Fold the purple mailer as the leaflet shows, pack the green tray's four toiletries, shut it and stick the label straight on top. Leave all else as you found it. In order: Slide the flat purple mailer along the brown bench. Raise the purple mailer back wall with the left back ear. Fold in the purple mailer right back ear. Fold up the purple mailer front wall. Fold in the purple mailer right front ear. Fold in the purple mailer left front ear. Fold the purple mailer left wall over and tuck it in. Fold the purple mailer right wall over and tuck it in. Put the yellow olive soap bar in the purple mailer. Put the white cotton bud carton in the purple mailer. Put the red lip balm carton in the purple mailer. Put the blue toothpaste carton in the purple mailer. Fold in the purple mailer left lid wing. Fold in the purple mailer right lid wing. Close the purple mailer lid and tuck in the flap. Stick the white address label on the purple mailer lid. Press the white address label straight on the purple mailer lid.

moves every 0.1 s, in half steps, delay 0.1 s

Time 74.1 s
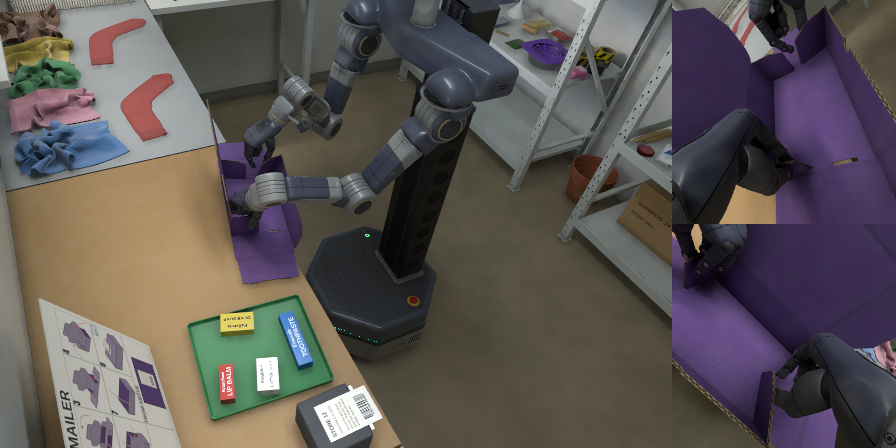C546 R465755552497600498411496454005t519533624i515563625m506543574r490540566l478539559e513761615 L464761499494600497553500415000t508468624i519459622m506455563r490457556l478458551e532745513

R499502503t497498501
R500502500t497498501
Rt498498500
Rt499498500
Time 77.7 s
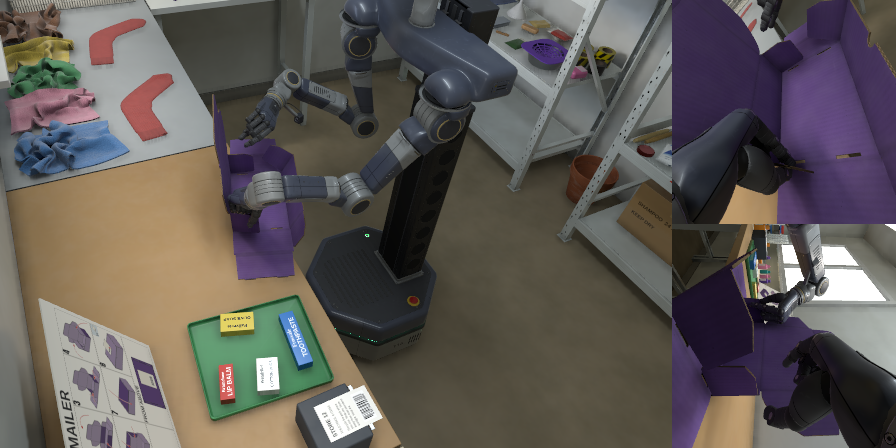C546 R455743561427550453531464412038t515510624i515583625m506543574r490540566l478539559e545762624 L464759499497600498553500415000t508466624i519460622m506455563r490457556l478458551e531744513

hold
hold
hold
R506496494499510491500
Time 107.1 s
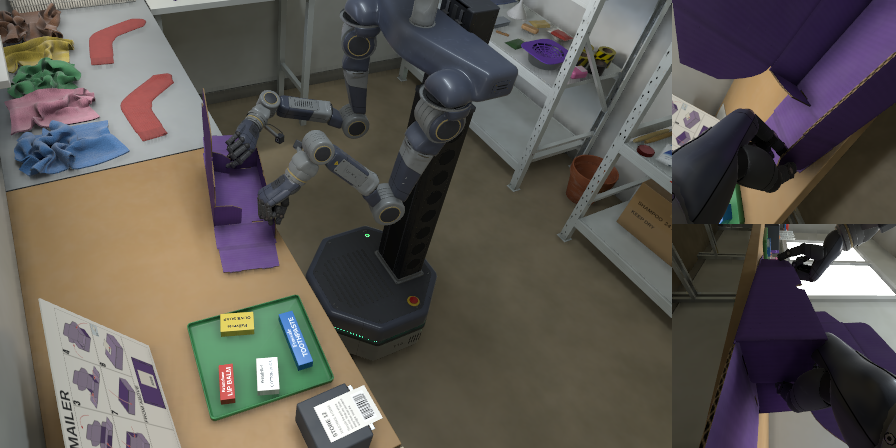C546 R441761557428551453532463413000t516547621i523560622m506544575r490540566l479539560e537763624 L479757496506597477597500524000t515463624i516447626m506456574r490460566l478461559e556760522

Lt500499500i501503499
L500500500t501489496i502514495m500500499r500500499l501500499
Lt503477490i505526488m500500497r500500497l501500497
Lt504470485i507532482
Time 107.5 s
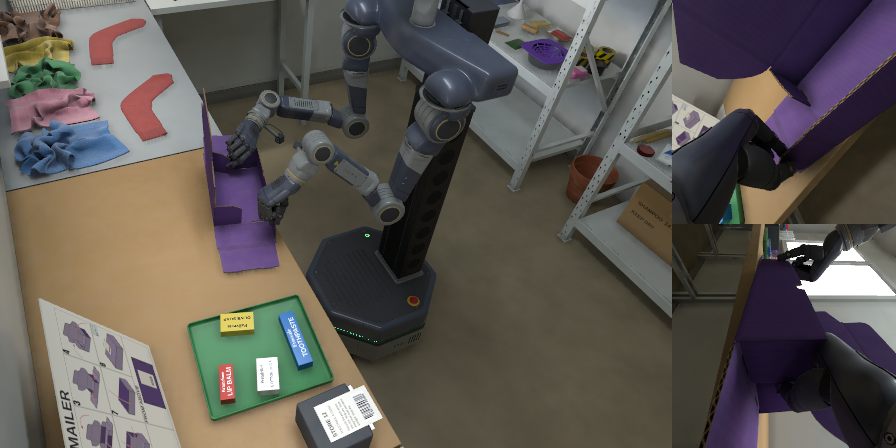C546 R441761557428551453532463413000t516547621i523560622m506544575r490540566l479539560e537763624 L479757496506597477597500525000t515462624i517450625m506456573r490460565l479461558e556760522

Lm500500497r500500497l501500497
Lt504469485i507531482m500500497r500500497l501500498
Lm500500497l500500498
Lm500500497r500500497l500500498
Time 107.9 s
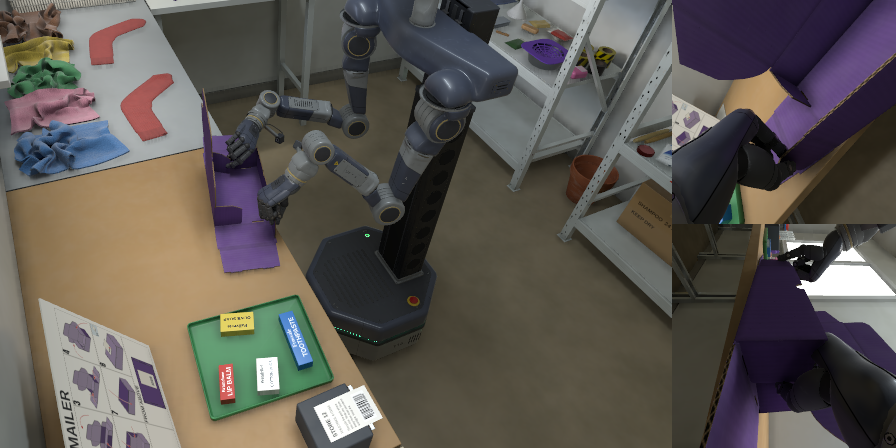C546 R441761557428551452532463413000t516547621i523560622m506544575r490540566l479539560e537763624 L479757496506597477597500525000t515462624i517450625m506456569r490460561l479461555e556760522

hold
Lm500500497r500499497l500499498
hold
R504508499499500503500 L500498500500506500500i506530483m500500497l500499498
R506504501 L498498501500516500500m500499498r499499499
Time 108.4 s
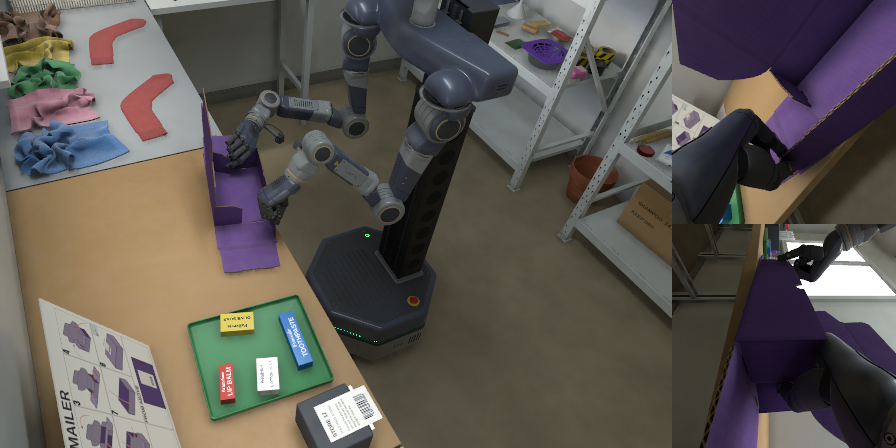C546 R441761557428551453532463413000t516547621i523560622m506544575r490540566l479539560e537763624 L479757496505597477597500523000t515462624i517450625m506456565r490459557l479460552e556760522

R507500503 L496498501500524500500
R507500503 L493498500500530500500
R506500501 L490498499500534500500m500499499r500499499l500499499
R504498502 L491498501500536500500
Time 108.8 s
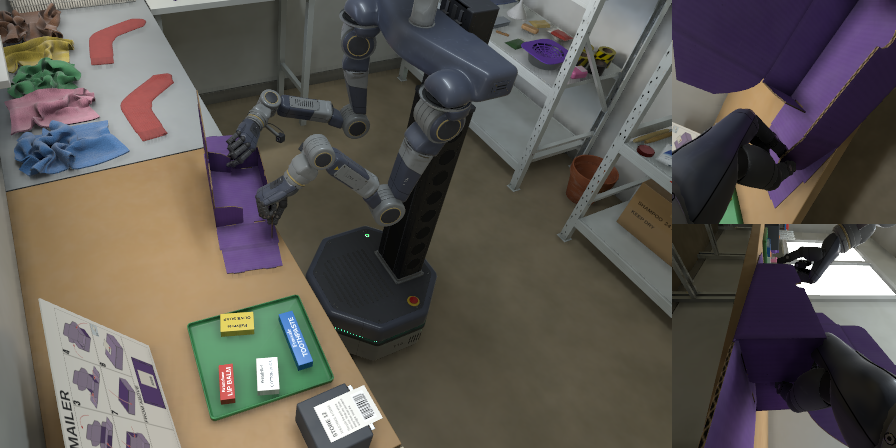C546 R441760557428551453532463412000t517547621i523560622m506544575r490540566l479539560e537763624 L477757496500597477600500498000t515462624i517450625m506455563r490458556l478459551e556759521

L492498503501538502500
R501496502 L493498507501540502500
R501496502 L494498509500540500500
R501496502 L495500510500542500500
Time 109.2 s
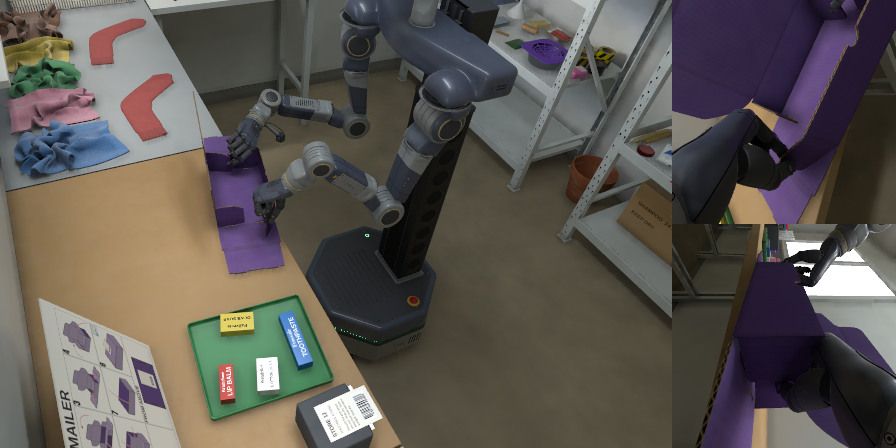C546 R441760558428550453532463413000t517547621i523560622m506544575r490540566l479539560e537763624 L475757498493597478595500468000t515462624i517450625m506454563r490458556l478458551e554759518

R500496500 L496498512500544500500
R500494500 L499498513500544500500
R499496498 L497498514500544500500
R499498498499500503500 L498500516500544500500
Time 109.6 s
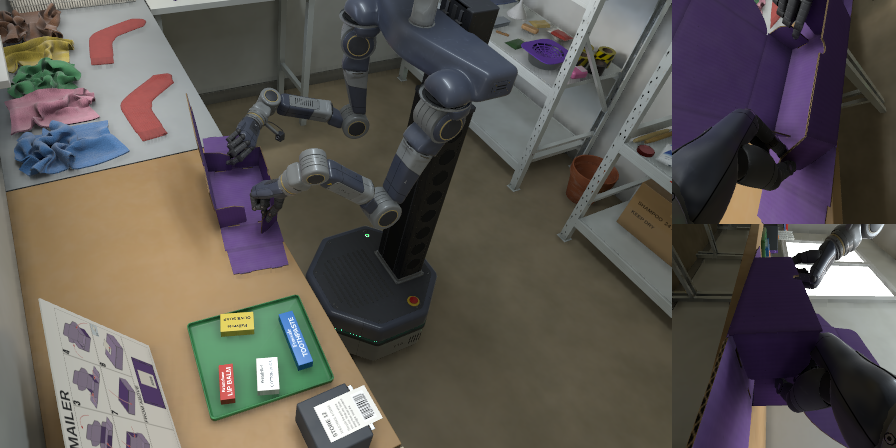C546 R440759558427550452532463413000t517547621i523559621m506544575r490540566l479539560e537763624 L473756501486597481579500439000t516462624i517450625m506454563r490458556l478458551e551757515

R501500497 L499498517500544500500
R501500497 L500500519502544499500
R499500496 L500500519502544499500
R499500496 L501500521500542500500
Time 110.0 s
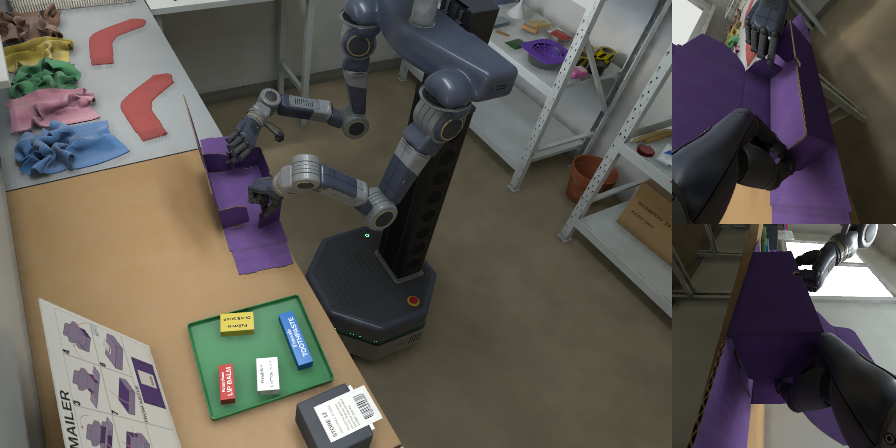C546 R440759557427549452532463413000t517547621i523559621m506544575r490540566l479539560e536763624 L473756504481597487558500419000t516462624i517450625m506454563r490458556l478458551e547754511

R499500496 L501500521500542500500
R499500496 L503500519499542498500
R499502496 L502500518500540500500
L502500518500536500500
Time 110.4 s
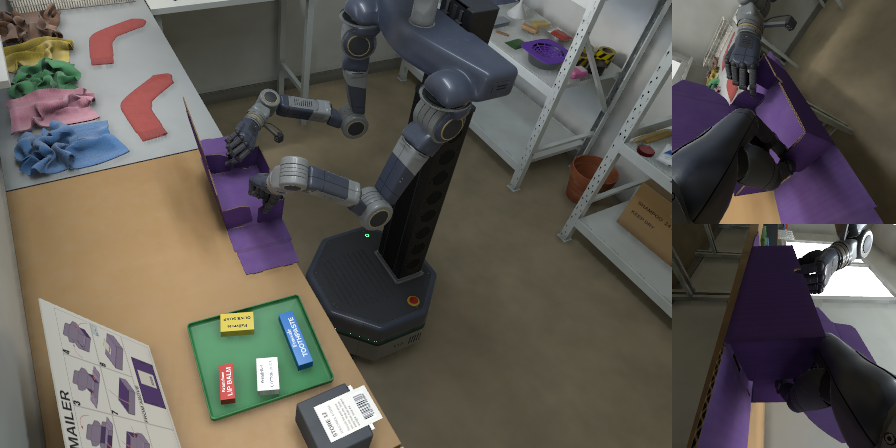C546 R440759556427549452532463413000t516547621i523559621m506544575r490540566l479539560e536763624 L473756509477597494527500404000t516462624i517450625m506454563r490458556l478458551e544752509

R501500497 L504500517500534500500e486486483
R501500497 L503500515502534499500e490484473
L502500513502530499500e490484471
L500500512500528500500e491484472
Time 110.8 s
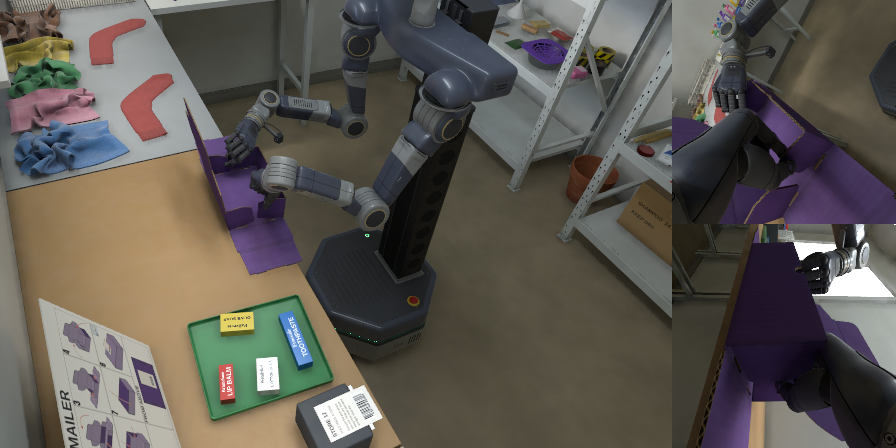C546 R440759555427549452532463413000t516547621i523559621m506544575r490540566l479539560e536764624 L473756513477597499503500400000t516462624i517450625m506454563r490458556l478458551e541749504

R500500500 L500500507500520500500e496486479
L502500503
L503500501500502500500
hold
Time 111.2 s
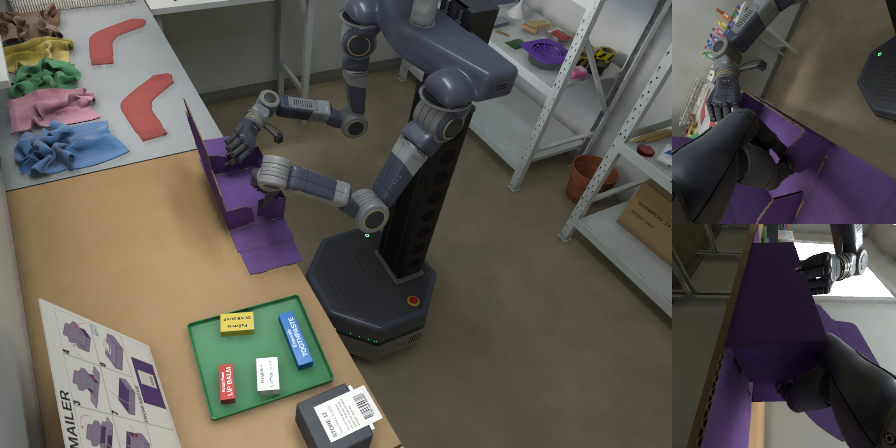C546 R440759555427549452532463413000t516547621i523559621m506544575r490540566l479539560e536763624 L473756513477597501496500400000t516461624i517450625m506454563r490458556l478458551e541747501

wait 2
R498500497
R493500493
R491500489
R489502490
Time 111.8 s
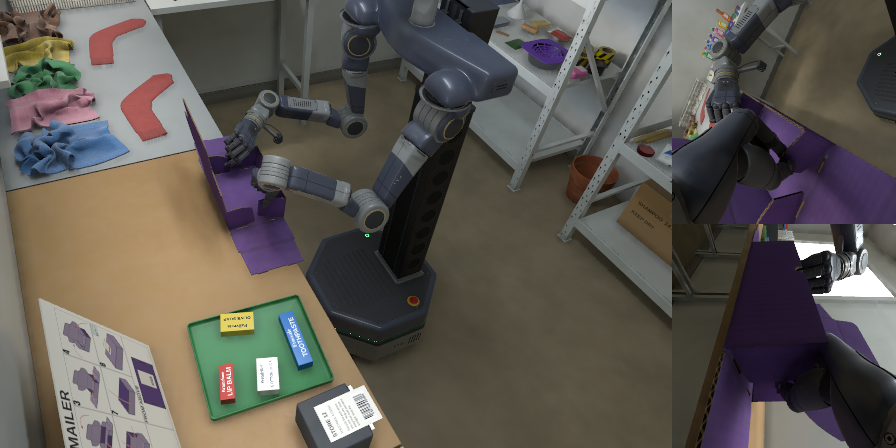C546 R439759554427549452533463413000t516547621i523559621m506544575r490540566l479539560e534763624 L473756513477597501496500400000t516461624i517450625m506454563r490458556l478458551e541747501

hold
R496504498
R499504498
R502506499
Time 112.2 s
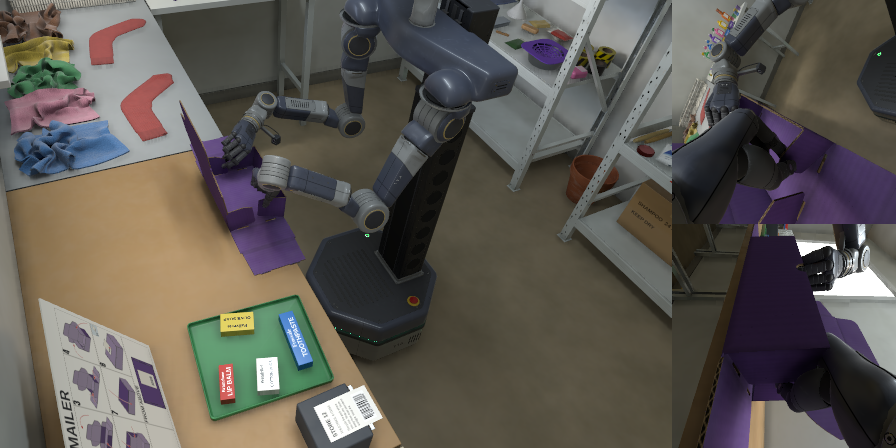C546 R438759553427549452532463413000t516548620i523559621m506544575r490540566l479539560e533763624 L473756513477597501497500400000t516461624i517450625m506454563r490458556l478458551e541747501

R503506501
R503506501
hold
hold
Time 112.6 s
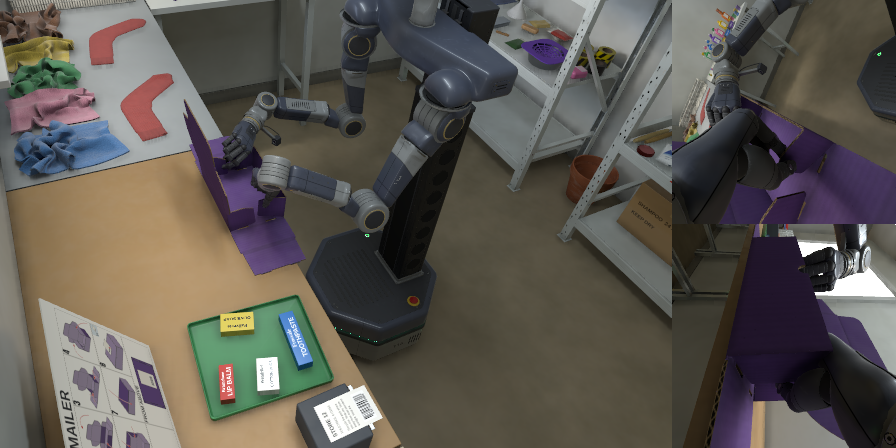C546 R438760553427549452532463413000t516548620i523559621m506544575r490540566l479539560e534763624 L473756513477597501497500400000t516461624i517450625m506454563r490458556l478458551e541747501

hold
R501510502
R502514503 Lt503469484i506530483r500499500
hold
hold
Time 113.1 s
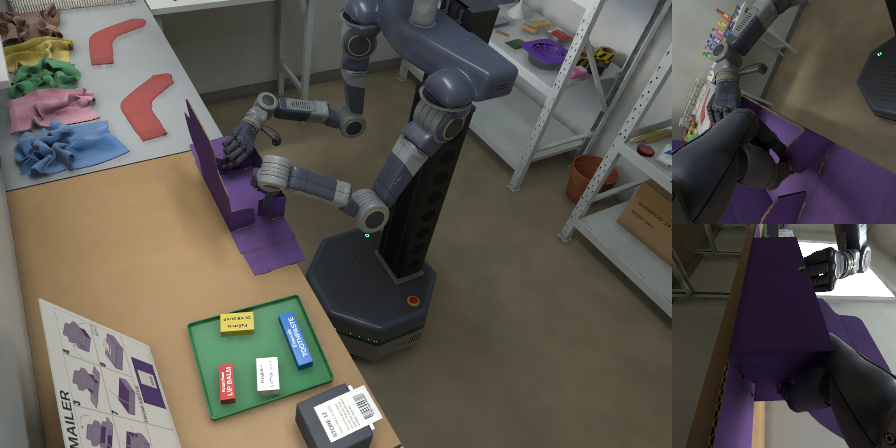C546 R438760553427549452532463413000t516548620i523559621m506544575r490540566l479539560e534763624 L473756513477597501497500400000t516461624i517450625m506454563r490457556l478458551e541747501

hold
R501512502499500503500 Lt501484494i503516493
Lt500501500i500501500
Lt500502500i500499500
Lt500503500i500498500
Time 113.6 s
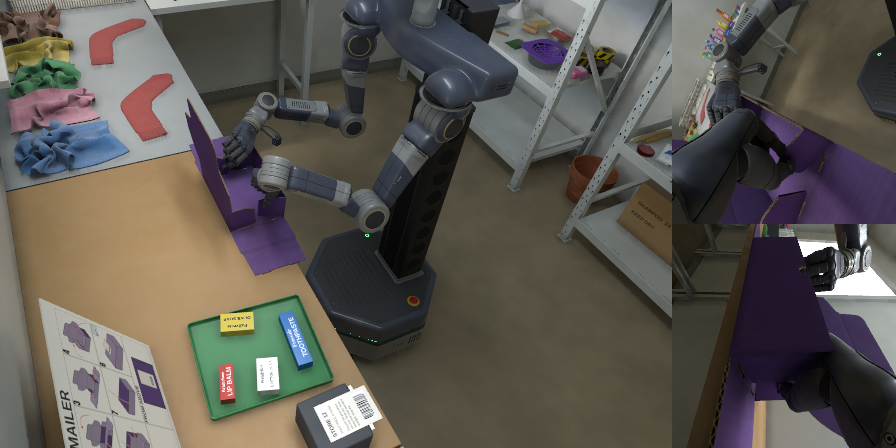C546 R438760553427550453532463413000t516548620i523559621m506545575r490540566l479539560e534763624 L473756513477597501496500400000t516463624i516448626m506454563r490457556l478458551e541747501

Lt500503500i500497500
Lt500507500i499490500m500500502r500501502l500501501
Lt499517500i498483500m500502506r500500504l501502505
Lt499527499i499477500m500501504r500502506l500501504
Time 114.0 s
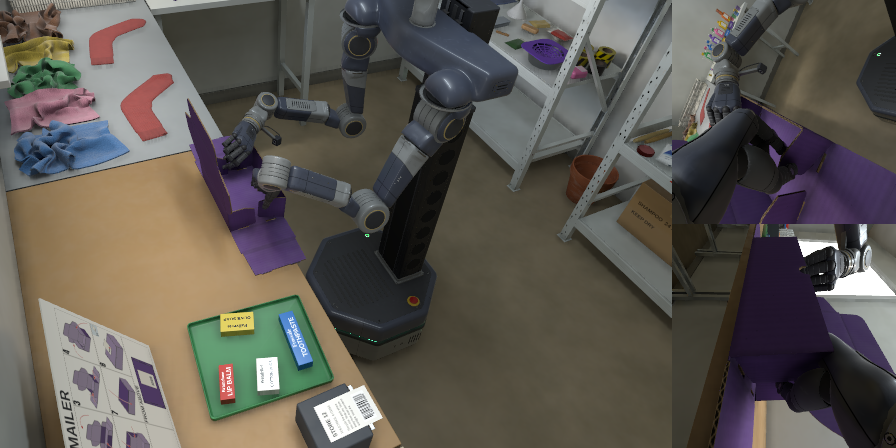C546 R438760553427550453532463413000t516548620i523559621m506545575r490540566l479539560e534763624 L473756513477597501496500400010t516472624i516439626m506455565r490458558l478460552e541747501

Lt499535497i499474500m500501506r500501503l501502504
Lt500536496i500473500m500499504r500503504l500501504
Lt499521498i500479500m500500505r500502503l501501504
Lt501507500i500487499m500501504r500501503
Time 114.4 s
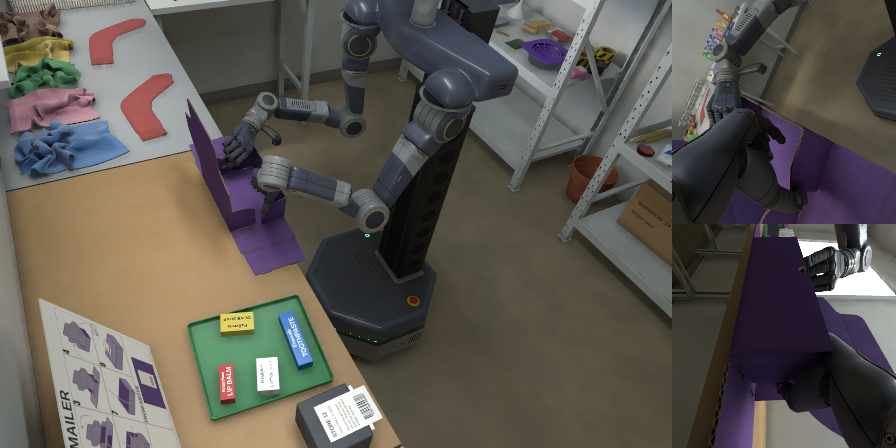C546 R438760553427550453532463413000t516548620i523559621m506545575r490540566l479539560e534763624 L473756513477597501496500400063t516510622i515408626m506456571r490460563l478461557e541747501

Lt500496502i500493499
Lr500499501
Lr500499501
hold
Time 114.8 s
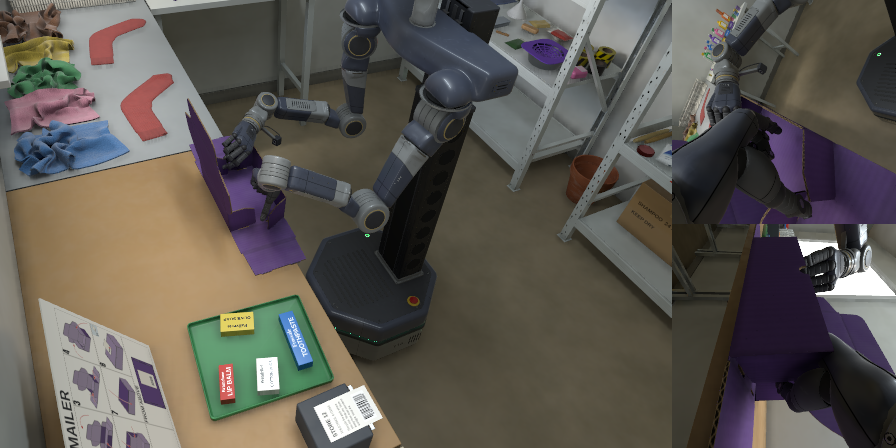C546 R438760553427550453532463413000t516548620i523559621m506545575r490540566l479539560e534763624 L473756513477597501496500400067t515509624i515398625m506457574r490460566l479461559e541747501

hold
hold
L500488500
L502470499e494486480
L502460499500496500500e496482469
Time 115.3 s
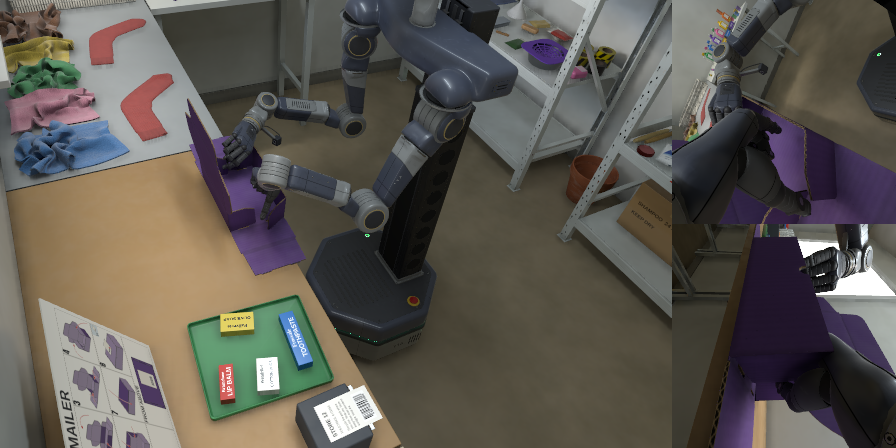C546 R438760553427550453532463413000t516548620i523559621m506545575r490540566l479539560e534763624 L473753513477597501496500400067t515509624i515398625m506457574r490460566l479461559e540746500

L505462497502488499500e500486471
L506468498503474498500e511496476
L509476499507458496500e526504478
L512482500507446493500e537512480
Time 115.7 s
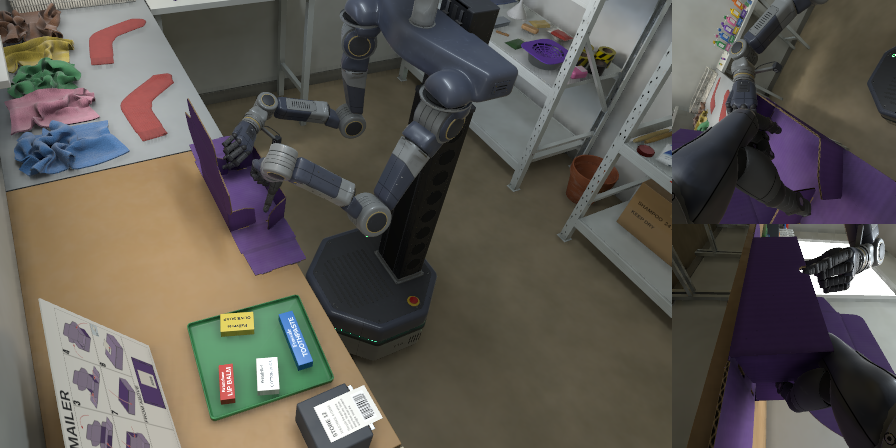C546 R438760553427550453532463413000t516548620i523559621m506545575r490540566l479539560e534764624 L474746512479598499516502401067t515509624i515398625m506457574r490460566l479461559e543744494

L513484501507438493500e536518496
L513484501508432495500
L512484500510430493500
L512486500510432493500
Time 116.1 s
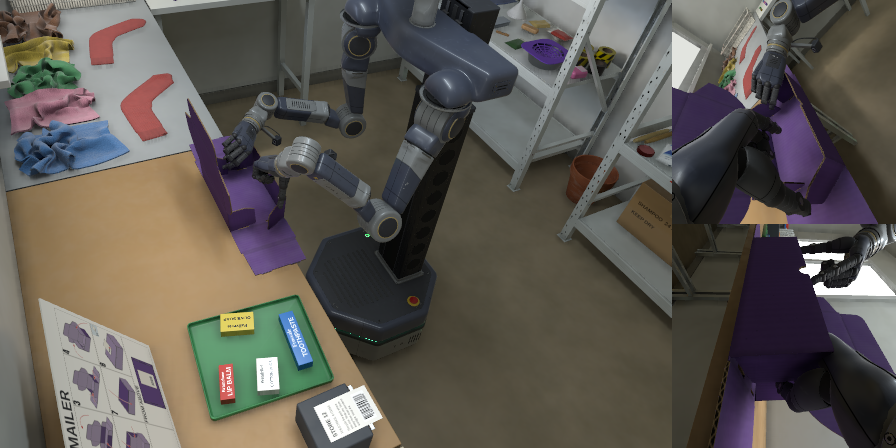C546 R438760553427550453532463413000t516548620i523559621m506545575r490540566l479539560e534764624 L477743512485599496561506421067t515509624i515398625m506457574r490460566l479461559e549749495

L513488501509432496500
L514490503509430499500
L515494505508430502500
L513496506507432503500
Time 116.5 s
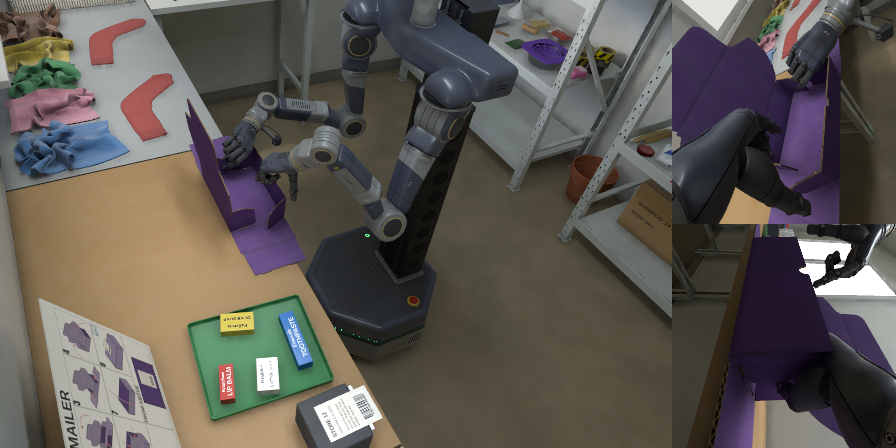C546 R438760553427550453532463413000t516548620i523559621m506545575r490540566l479539560e534764624 L480741512488599496592510463067t515509624i515398625m506457574r490460566l479461559e554754502

L513498506507432503500
L513498506507432503500
L513498506508430505500
L512500504509430506500
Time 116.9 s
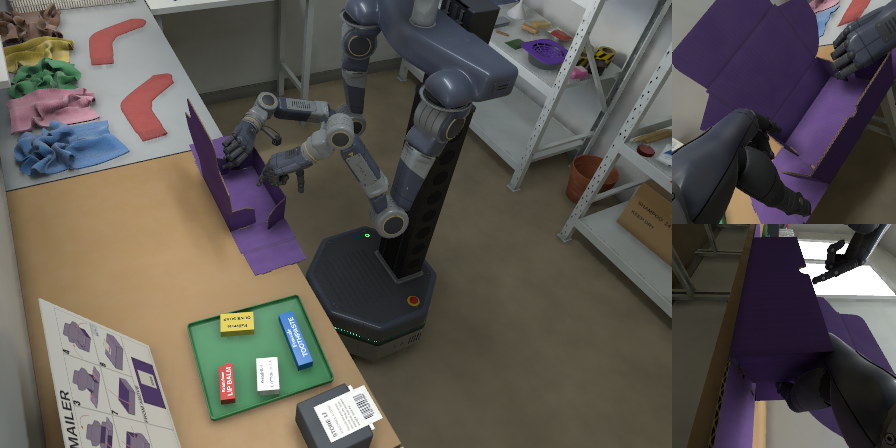C546 R438760553427550453532463413000t516548620i523559621m506545575r490540566l479539560e534764624 L483740513487599495598514514067t515509624i515398625m506457574r490460566l479461559e556757509

L512502504512432507500
L508502502514432510500
L507504500518434512500
L507506500519436514500
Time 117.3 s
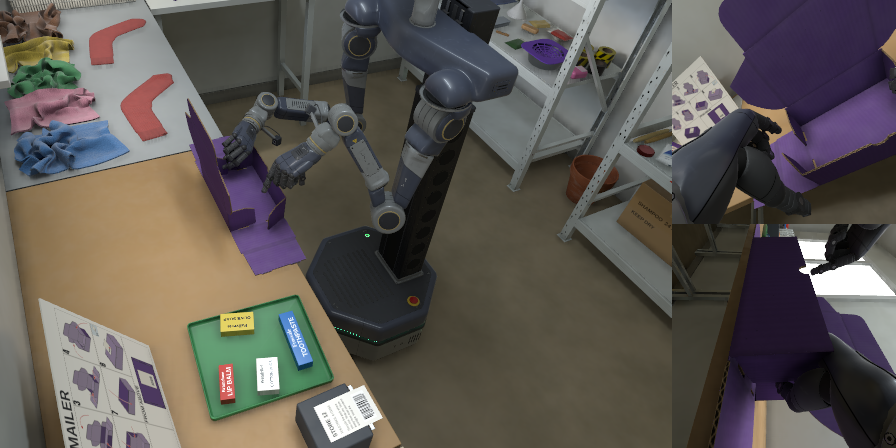C546 R438760553427550453532463413000t516548620i523559621m506545575r490540566l479539560e534764624 L485741514481598499577516562067t515509624i515398625m506457574r490460566l479461559e556758514

L506506498519436518500
L504506499519436518500
L504506499519438518500
L503504501518444517500e488500529
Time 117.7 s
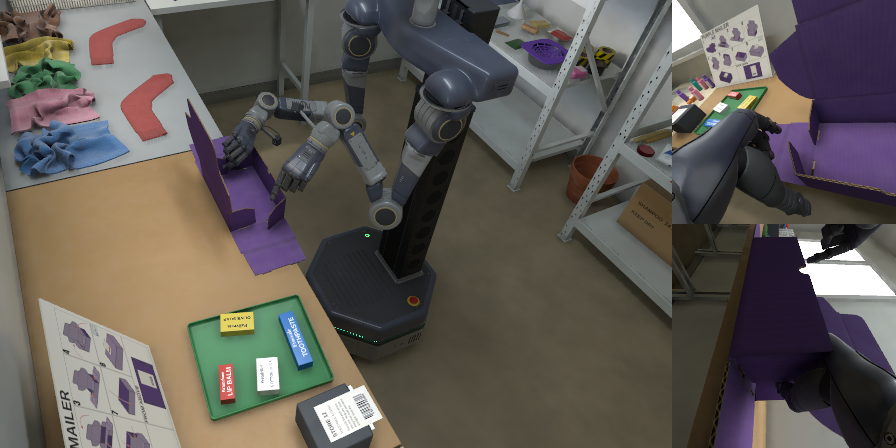C546 R438760553427550453532463413000t516548620i523559621m506545575r490540566l479539560e534764624 L485742514468595501538512592067t515509624i515398625m506457574r490460566l479461559e555759518

L503504501516456513500e493504548
L503504501510472508500e497504543
L503502501504486502500
hold
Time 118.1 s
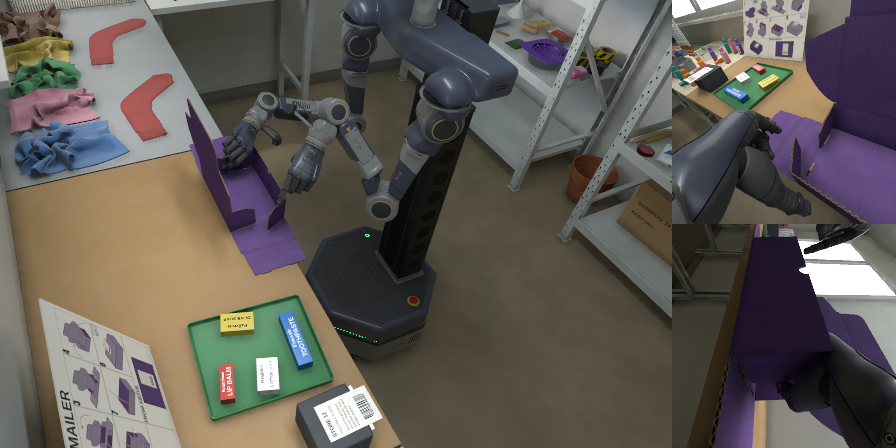C546 R438760554427550453532463413000t516548620i523559621m506545575r490540566l479539560e534764624 L486743514461592500515506599067t515509624i515398625m506457574r490460566l479461559e554760525

hold
hold
L497516499
L494534499
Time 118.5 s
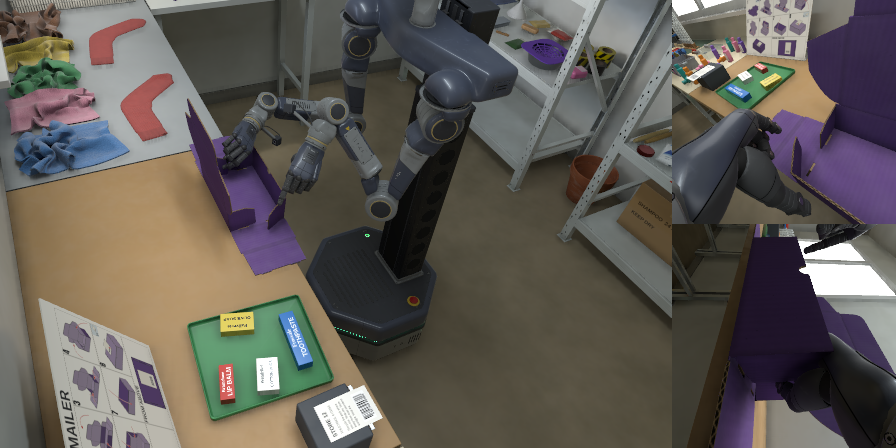C546 R438760554427550453532463413000t516548620i523559621m506545575r490540566l479539560e534764624 L485744513461592500514506599067t515509624i515398625m506457574r490460566l479461559e555760525

L493544497
L495546496501498502500
L495544496
L495538496
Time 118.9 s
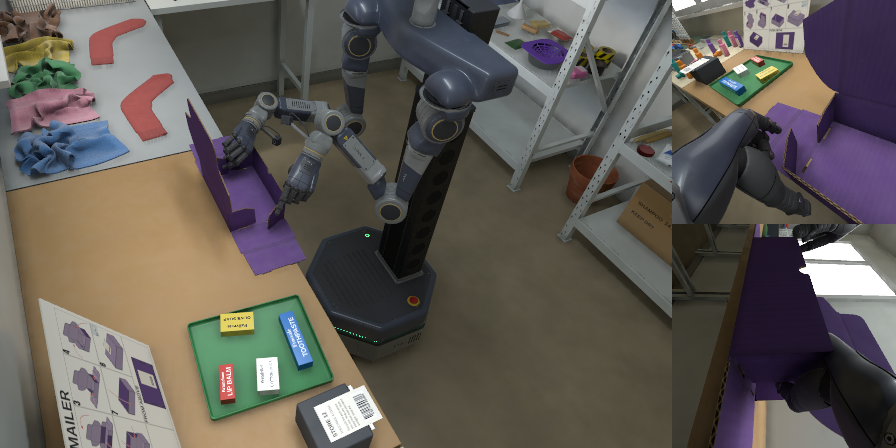C546 R438760554427550453532463413000t516548620i523559621m506545575r490540566l479539560e534764624 L484755512461592500514506599067t515509624i515398625m506457574r490460566l479461559e563762526

L497522499
L500508500
hold
hold
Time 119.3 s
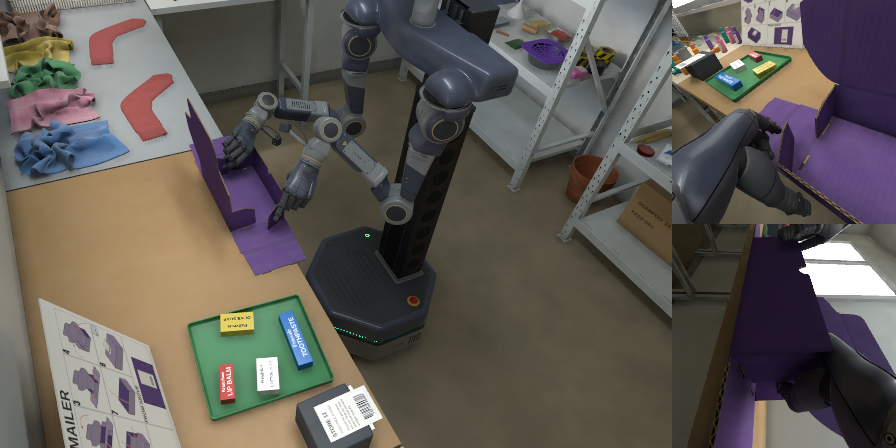C546 R438760554427550453532463413000t516548620i523559621m506545575r490540566l479539560e534764624 L483757512461592500514506599067t515509624i515398625m506457574r490460566l479461559e565762526

L498498501t500493501i500505501
L496498501500502500500t500485501i500513501
Li500512500
Lt499490500i500509500
Lt500504500i500509500
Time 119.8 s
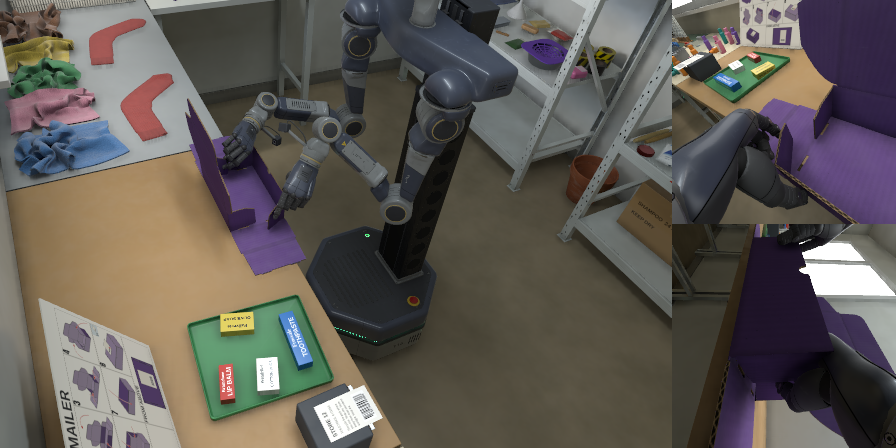C546 R438760554427550453532463413000t516548620i523559621m506545575r490540566l479539560e534764624 L483757512461592500515506599046t515496625i515411626m506457574r490460566l479461559e565762526

L498500501499502498500i500511500
L493498504498518494500i500509500
L487498509497534492500i500511500
L484496513496538491500t500501500i500506500
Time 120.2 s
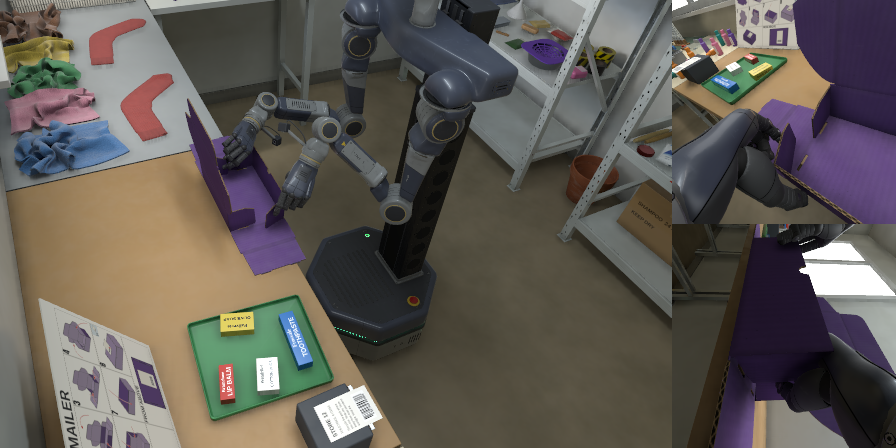C546 R438760554427550453532463413000t516548620i523559621m506545575r490540566l479539560e534764624 L482757513464593503524506597047t515501625i515421626m506457574r490460566l479461559e565762526

L485496514495538489500t500492501i501507499m500500499r500500499
L488498515493536490500t501483501i502512497m500500497r500500497l500499498
L490498514492532491500t501478500i503517495m500500497l501500497
L493498514492528491500i502514496m500500497r500500497l501500497
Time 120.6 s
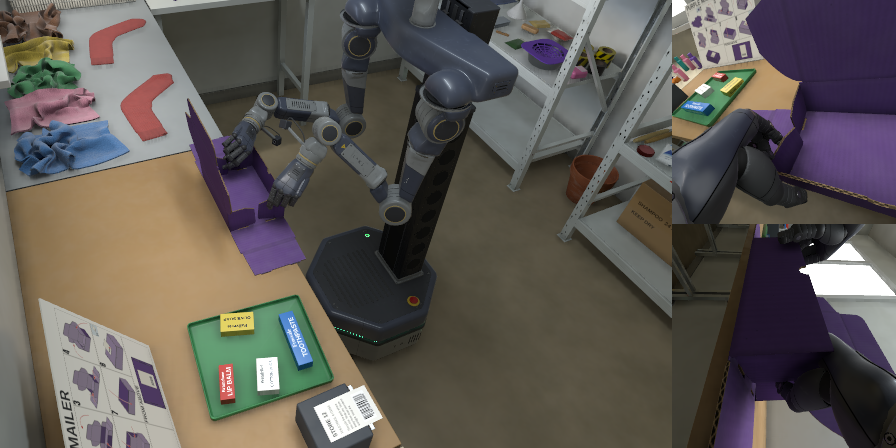C546 R438760553427550453532463413000t516548620i523559621m506545575r490540566l479539560e534764624 L479757516474596508552507585027t515488626i517435624m506457572r490460563l479461557e563762525

L494496513493524490500t501484497i501513496m500500497r500500497l501500498
L496496512492522491500t502481495i501514497m500500497r500500497l500500498
L496498512492520491500t502488497i500508500m500500497r500500497l500500498
L498498511492520491500t501497499i499501502m500500497r500500497l500500498
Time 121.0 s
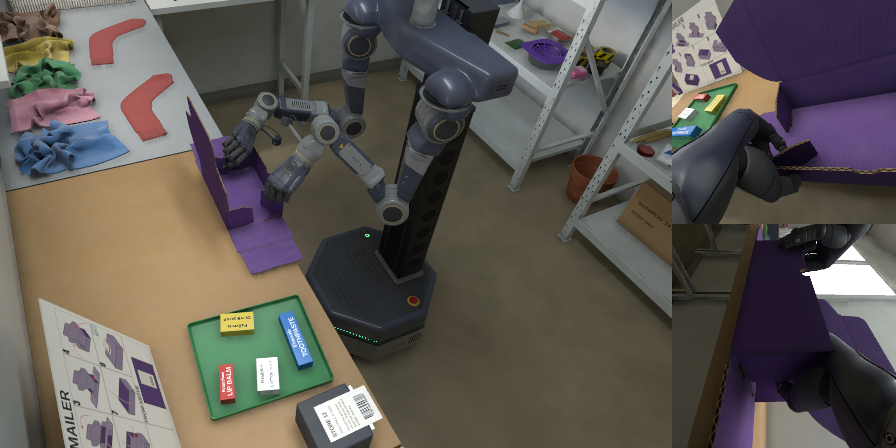C546 R438760554427550453532463412000t516548620i523559621m506544575r490540566l479539560e534764624 L478756519482598506565508575008t515475623i518448621m507457568r490460560l479461555e561761524

L499498513492518491500t501499500i499500502m500500497l500499498
L500498512490518492500t501498500i500503500m500500497r500499498l500499498
L502498513490518492500t502496500i501506499m500499498
R501510502 L502498513491516494500i501505500m500499498l500499499
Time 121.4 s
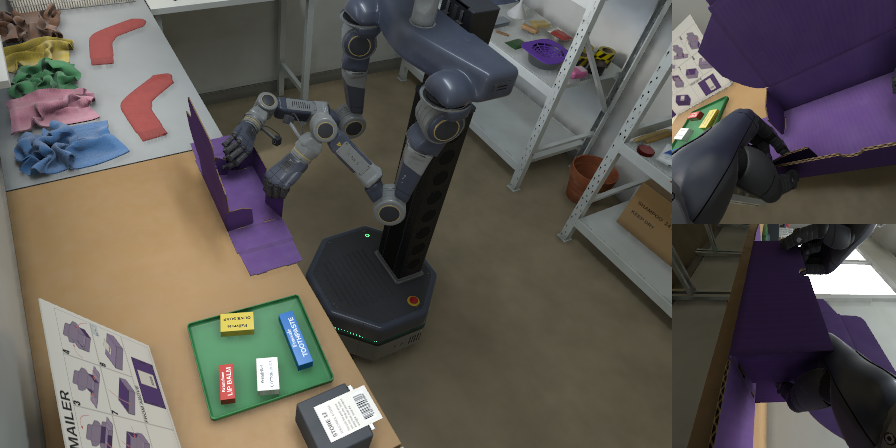C546 R438760553427550453532464412000t516548620i523559621m506544575r490540566l479539560e534764624 L478756521490599500577508564006t515474623i517448623m507457564r491459558l479460552e559761523

L500500512491516494500t501498500i500502500m500499499r499499499
L502500511492516495500t501500501i500500501m500500501r499499500l500499501
L504500509496514498500i500501501m500500503r499499502l500500502
L505500508500514500500t499499500i500502500m500500503
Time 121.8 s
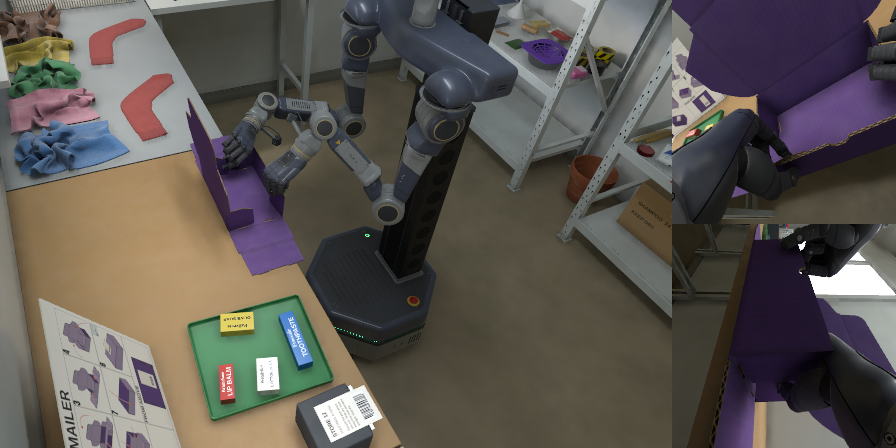C546 R438760553427550453532463413000t516548620i523559621m506544575r490540566l479539560e534764624 L478756523492600496583508555005t516472624i517449625m507456564r490458557l478459552e559761523

L504500507500514500500t498498500i498487500m500500506r500501504l500501503
L502500503500510500500m500500506l500501503
L501500502i498483499m500500503
Li499489499m499500502r500500502l500500502
